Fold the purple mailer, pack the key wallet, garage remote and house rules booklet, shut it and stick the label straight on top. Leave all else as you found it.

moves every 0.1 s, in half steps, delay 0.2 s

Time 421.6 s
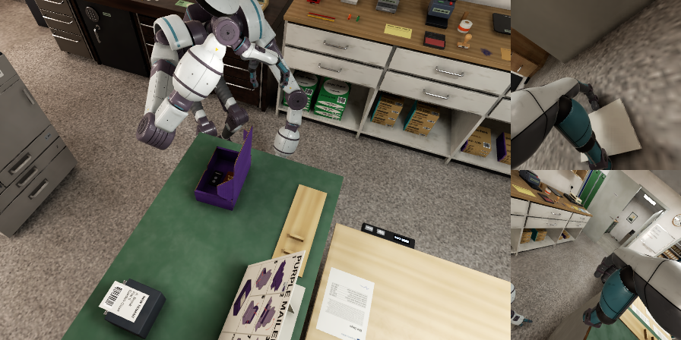C554 R516698498517598490598482494080t521508653i530608654m506608655e411727458 L556967538519598511484492598119t517517649i537416636m506316632e564809603

L500500500497500500500
L499498502494500500500
L500498503492500501500
L499496502492500501500
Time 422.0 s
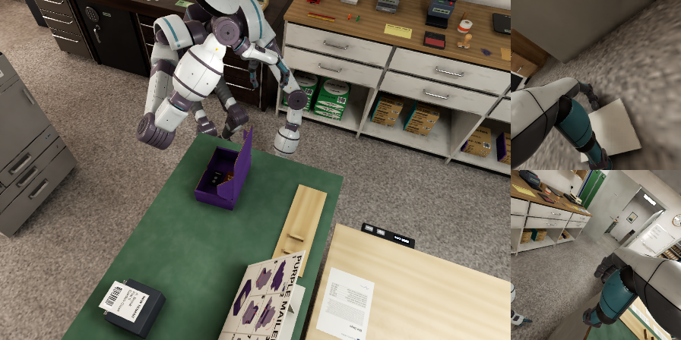C554 R516698498517598490598482494080t521508653i530608654m506608655e411727458 L556967538519598510485493599119t518517649i537416636m506316632e564809604

L500494503487498502500e503502518
L500492503486498504500t499496501
L502492504484500507500t498496501
L500490503481500510500t496495501
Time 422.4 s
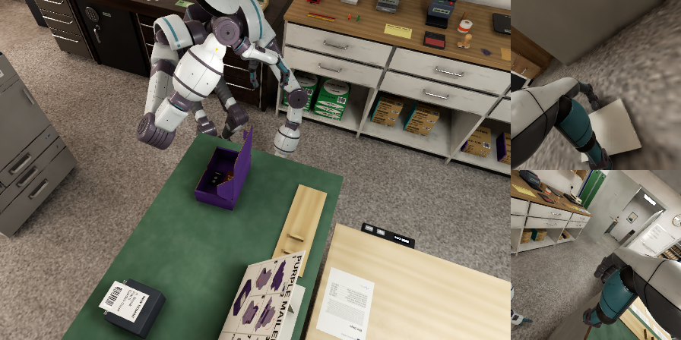C554 R516698498517598490598482494080t521508653i530608654m506608655e411727458 L556966538518598504485499599119t518517650i537416636m506316632e565810607

L502488504480502512500
L502490504480502512500t499496501i500503500
L502494504485502508500t503497501
L502496501490500505500t506498501
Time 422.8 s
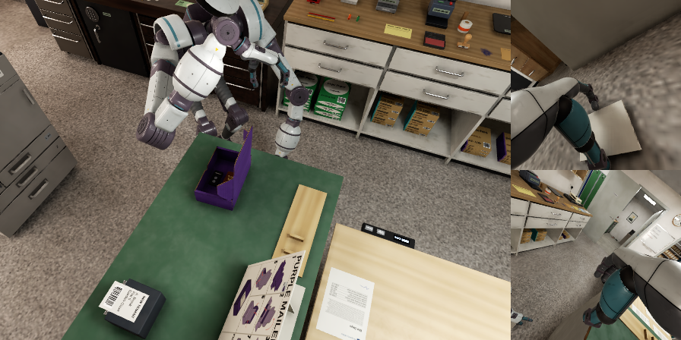C554 R516698498517598490598482494080t521508653i530608654m506608655e411727459 L556964539512599492485509598119t515516649i537416636m506316632e566810614

L502500501495500503500t508498502i500503500
Lt509498502
L499502502i500503500
Lt504497501i500503500
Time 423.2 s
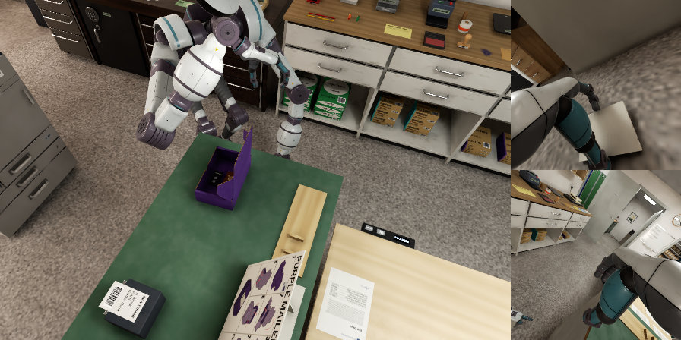C554 R516698498517598490598482494080t521508653i530608654m506608655e411727458 L556963539508599486485515598119t516517649i537417637m506316632e566811617

Lt500496501m500505505
Lt496495501m499507506
Lt495495501m499507506
Lm499507506
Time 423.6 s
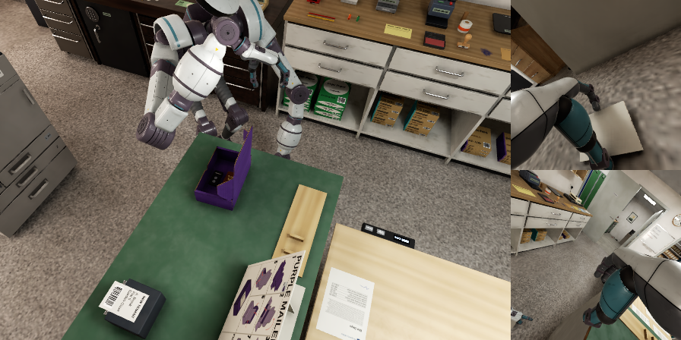C554 R516698498517598490598482494080t521508653i530608654m506608655e411727458 L556963539507599486485515598119t520518650i538417638m506317632e566811617

Lt497496501i500503500m498507506
Lm496508505
Lt499497501i500503500m496508505
Lt500497501i499503500m497508505
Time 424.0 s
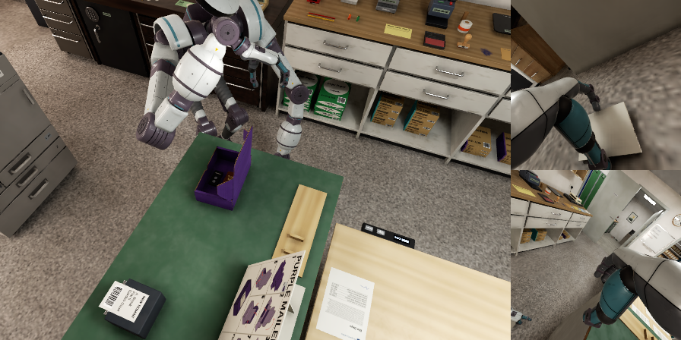C554 R516698498517598490598482494080t521508653i530608654m506608655e411727459 L556963539507599486484515598119t516517649i538418638m505325640e566811617

Li499504500m499508505
Lt501497501m500508505
Lt502498501m500508504
Lt504498501m500508504
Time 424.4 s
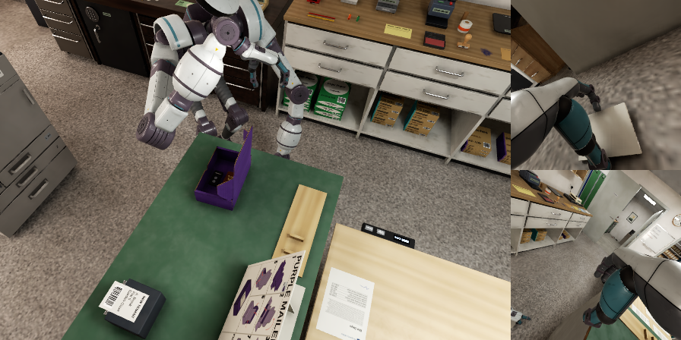C554 R516698498517598490598482494080t521508653i530608654m506608655e411727458 L556963539507599486484515598119t516517649i539419640m501337648e566811617

Lt505499501m500508504
Li499504498m501508504
Lt504499500m501508503
Lt502498500m501508503
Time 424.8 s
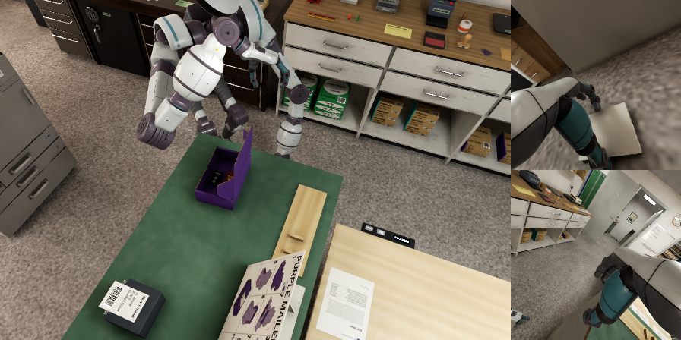C554 R516698498517598490598482494080t521508653i530608654m506608655e411727459 L556963539507599486485515598115t517517650i539419640m501346652e566811617

Lt501498500m500509503
hold
Lt499497501m500509502
Lm500509502
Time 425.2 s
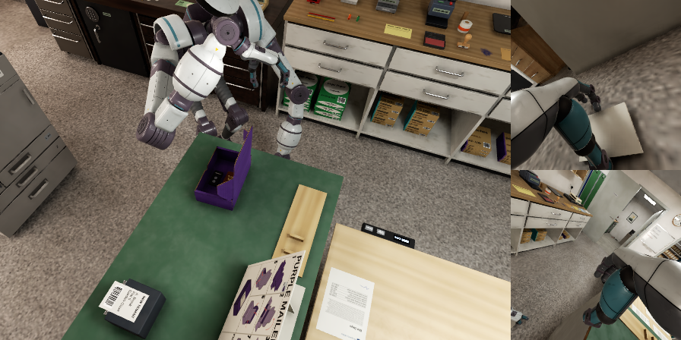C554 R516698498517598490598482494080t521508653i530608654m506608655e411727459 L556963539507599486485515598110t518518649i539419640m502357657e566811617

Lt498497500m501509502
Lm501509502
Lt497497500m501509502
Lm500509501
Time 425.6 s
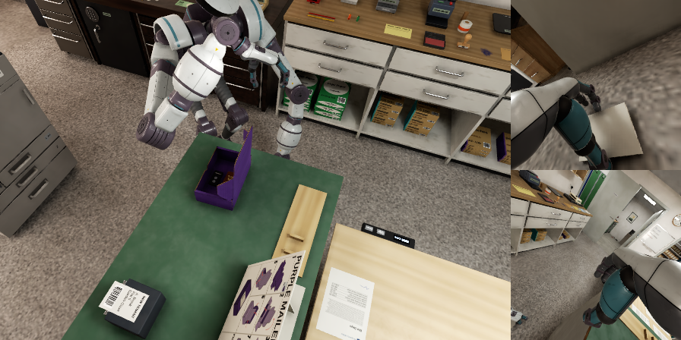C554 R516698498517598490598482494080t521508653i530608654m506608655e411727458 L556963539507599486485515598105t517518649i539419640m502368660e566811617

Lt497497501m500509501
Lm500509501
Lm500509501
Lt499498500m501509500
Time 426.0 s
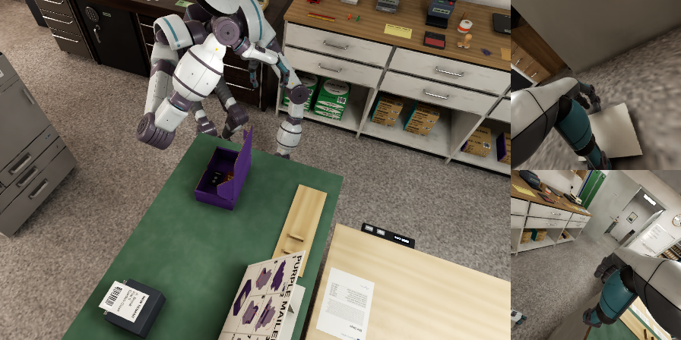C554 R516698498517598490598482494080t521508653i530608654m506608655e411727458 L556963539507599486484515598099t515518649i539420639m503379661e566811617

Lt500498500m501509500
Lt501498500m501509500
Lt502498501m500509500
Lt503499501i499503500m500509499
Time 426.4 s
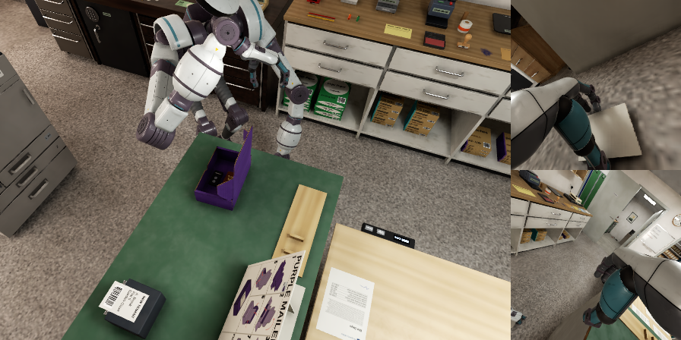C554 R516698498517598490598482494080t521508653i530608654m506608655e411727458 L556963539507599486484515598094t515518649i539420639m503389662e566811617

Lt504499501m500509499
Lt504499501i500503500m501509499
Lt505499501m501508499
Li500503500m501508498
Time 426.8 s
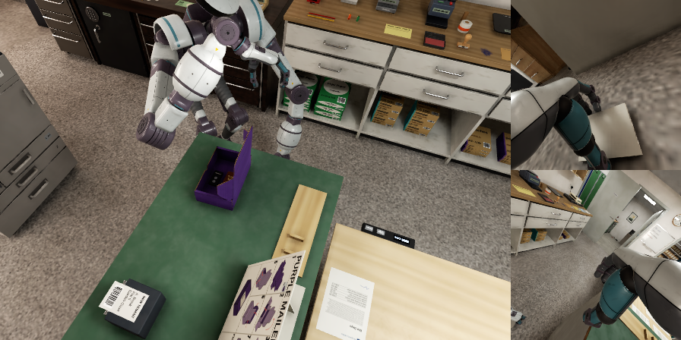C554 R516698498517598490598482494080t521508653i530608654m506608655e411727458 L556963539507599485485515598088t516519649i539420640m504401661e566811617

Lm500508498
Li499503500m500508498
Lt502498501m500508498
hold
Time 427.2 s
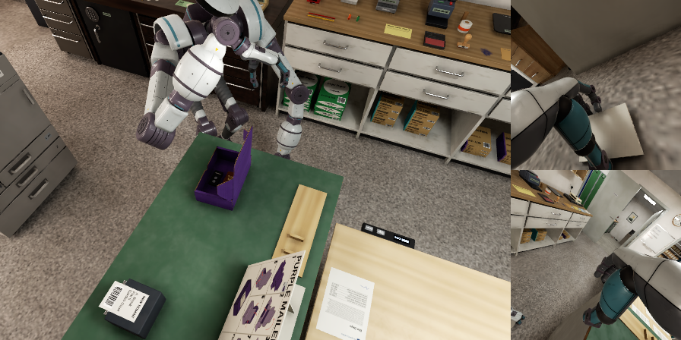C554 R516698498517598490598482494080t521508653i530608654m506608655e411727459 L556963539507599485485516598085t518519649i540421641m505408660e566811617

hold
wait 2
L500502500496500507500
L502500501493502515500
L503498503490504518500
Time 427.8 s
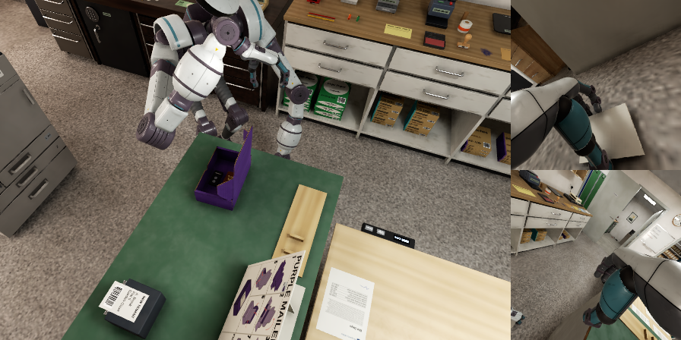C554 R516698498517598490598482494080t521508653i530608654m506608655e411727458 L556963539507599485485516598084t518520649i539422641m504410660e566811617

L502498504492504519500
L500500503493502515500
Lt497497501
L498500499497500503500t495496501e494508510
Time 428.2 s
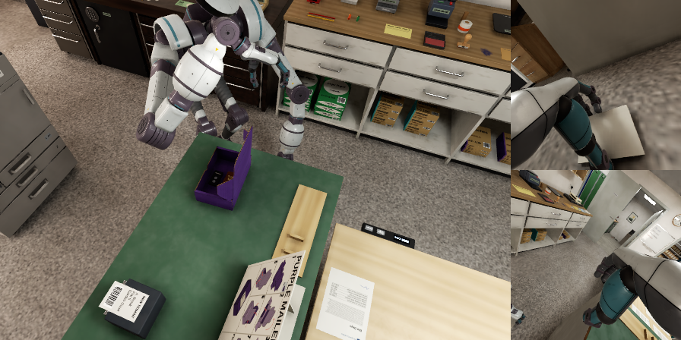C554 R516698498517598490598482494080t521508653i530608654m506608655e411727459 L556962539496598481486518597084t519520649i539423641m504410659e567810617

Le491512526
hold
Lt498497501
hold
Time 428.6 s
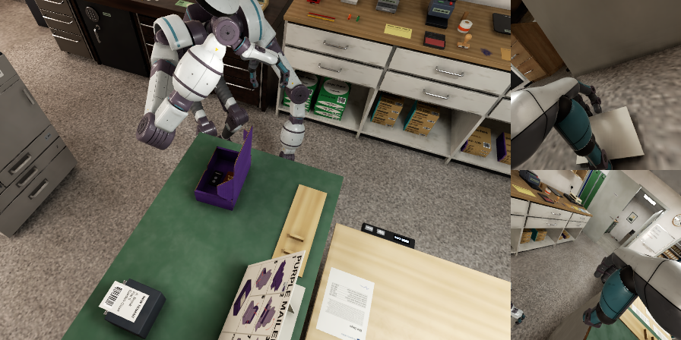C554 R516698498517598490598482494080t521508653i530608654m506608655e411727458 L556962539492598480485519597083t516520649i539423641m504411659e566811619

hold
Lt497496501i498503501m501500499
Lm501508498
Li500493503
Li500493503
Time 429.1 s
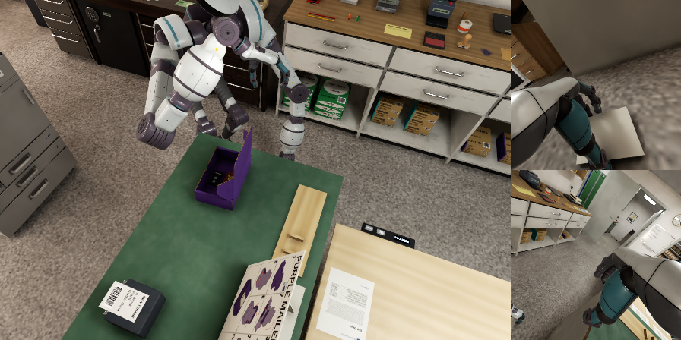C554 R516698498517598490598482494080t521508653i530608654m506608655e411727458 L556962539492598479485519597083t515521649i538424641m505411659e566811620

Lt499496501i500493503
Lt499495501i499494502m500506498
Li499495502
Li499495502
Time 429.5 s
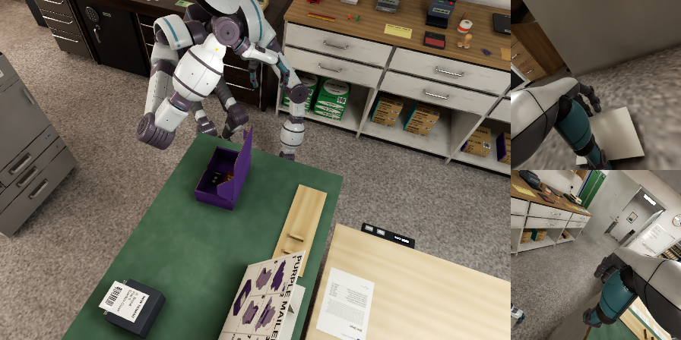C554 R516698498517598490598482494080t521508653i530608654m506608655e411727458 L556962539492597479485519597086t515521648i538418644m505413659e566811620

hold
hold
hold
hold
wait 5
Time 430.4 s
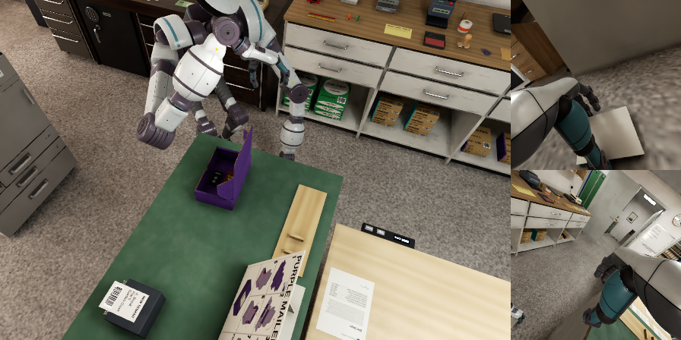C554 R516698498517598490598482494080t521508653i530608654m506608655e411727458 L556962539492598479485519597088t515520648i536412647m505412659e566811620

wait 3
Li498502501
Li498495501
Li498495501
Li498494501
Li498497501
Li498498501
Li498498501
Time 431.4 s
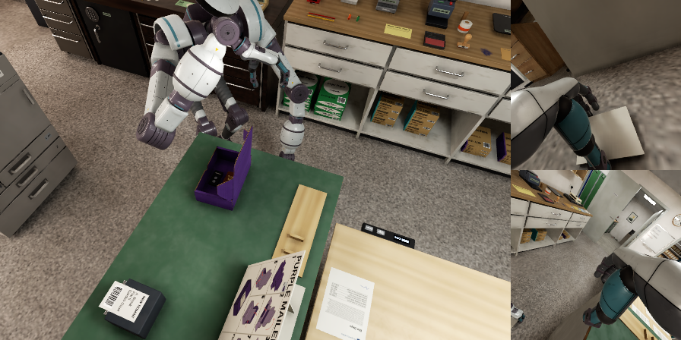C554 R516698498517598490598482494080t521508653i530608654m506608655e411727458 L556962539492598479485519597090t515520648i533407648m505412659e566811620

hold
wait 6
L497500500496500489500
L494498500495498478500
L492498501496496471500
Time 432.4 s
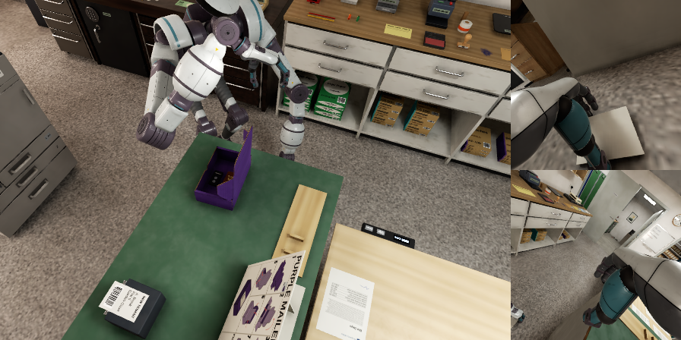C554 R516698498517598490598482494080t521508653i530608654m506608655e411727458 L556962539492598479485519597091t515520648i531405649m505412659e566811620

L493500499496494468500i499498501
L494500500497494466500
L493502502499494467500i499498501
L493504499499494467500i499498501
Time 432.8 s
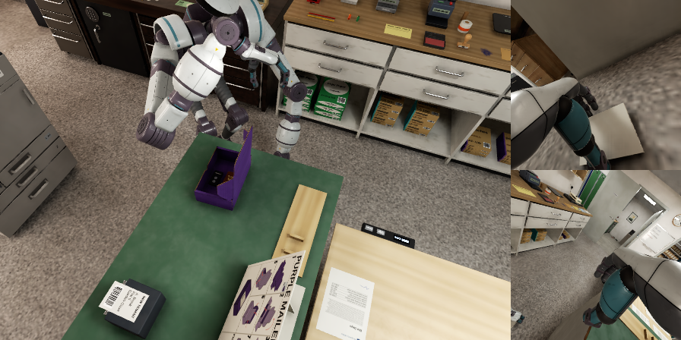C554 R516698498517598490598482494080t521508653i530608654m506608655e411727458 L555961539510597478487523596091t514520648i531405650m505413659e563814626

L494504498500494466500t500497501
L496506499500492466500i500498501
L496508499502492467500i500498501m500505499
L496508499504494467500i500498501
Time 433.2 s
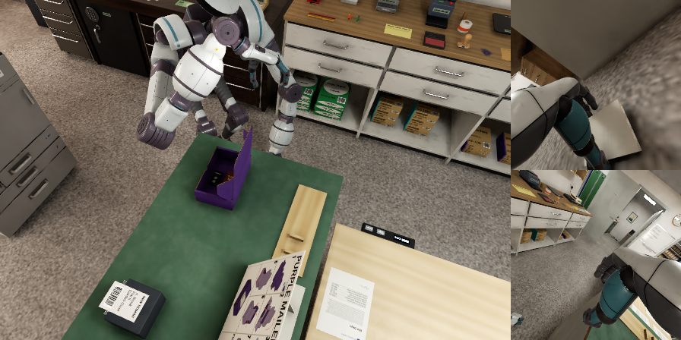C554 R516698498517598490598482494080t521508653i530608654m506608655e411727458 L555961539530593480489525596092t514519648i530402651m505413658e557818627

L497508497505494470500t502498501i500498501
L498506499501496480500i500497501
hold
Lt503498501i500497501
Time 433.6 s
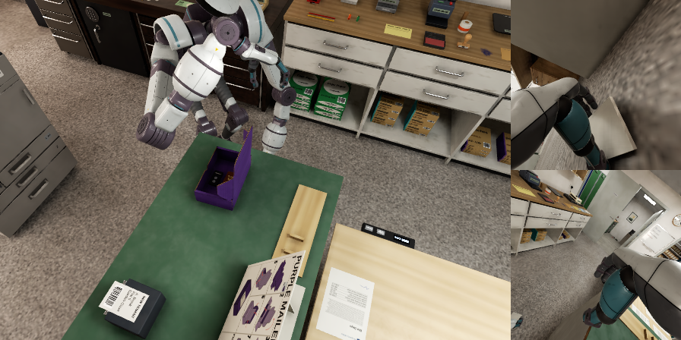C554 R516698498517598490598482494080t521508653i530608654m506608655e411727458 L554962539553584486490523597093t513519649i530399652m505413659e548823625

hold
Li500503501m501503498
Li502504501m501507498
hold
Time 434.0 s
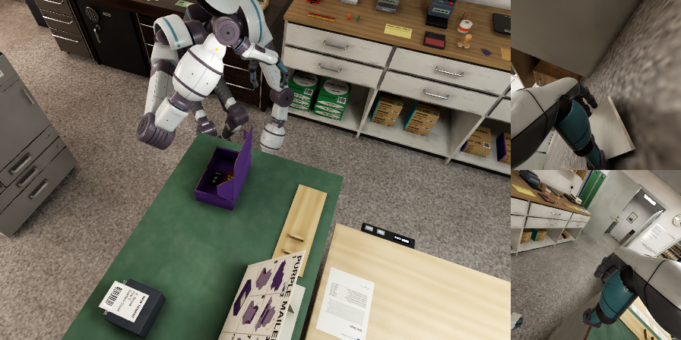C554 R516698498517598490598482494080t521508653i530608654m506608655e411727458 L554962539556582486490523597095t513519649i530395654m505414659e546824624

Li502504501
hold
Li500504501
Li500504501
hold
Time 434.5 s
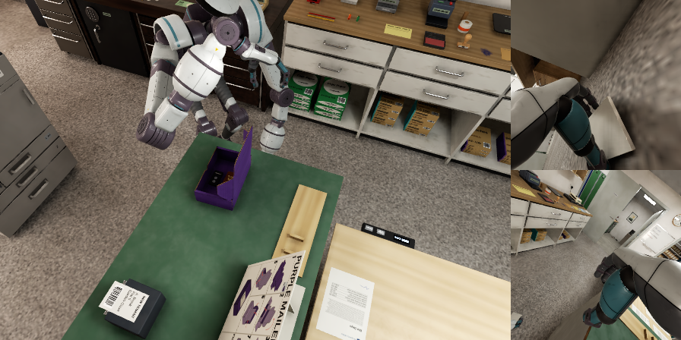C554 R516698498517598490598482494080t521508653i530608654m506608655e411727458 L555962539556582486490523597092t513519649i532400655m505414658e546824624

hold
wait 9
Li498506500
Li500504501
Li500504500
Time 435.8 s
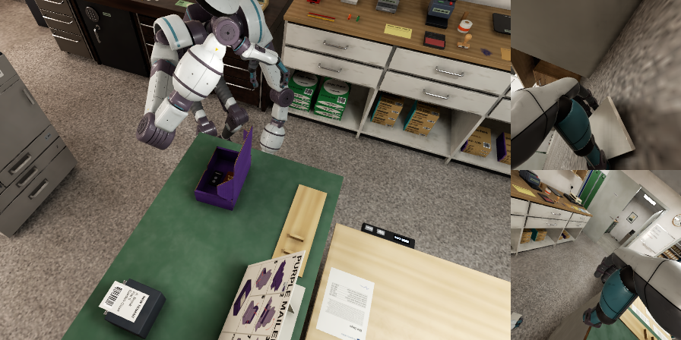C554 R516698498517598490598482494080t521508653i530608654m506608655e411727458 L555962539556582486490523597090t513519649i532405656m505414658e546824624

Li501505500
Li500506500
hold
Li499506499
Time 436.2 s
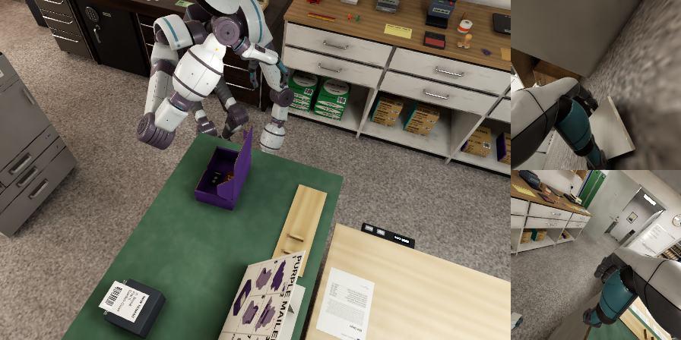C554 R516698498517598490598482494080t521508653i530608654m506608655e411727458 L555962539556582486490523597087t514519649i531410656m505414658e546824624

hold
hold
Li500504500
Li500505500
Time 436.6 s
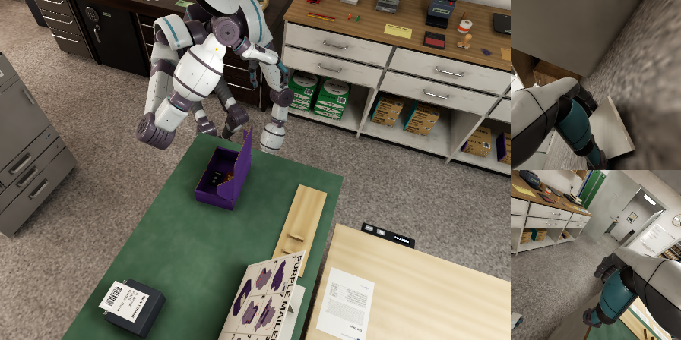C554 R516698498517598490598482494080t521508653i530608654m506608655e411727458 L555962539556582486490523597084t514519649i531418656m505414658e546824624

Li500505499
Li500506499
Li500507498
L502502501
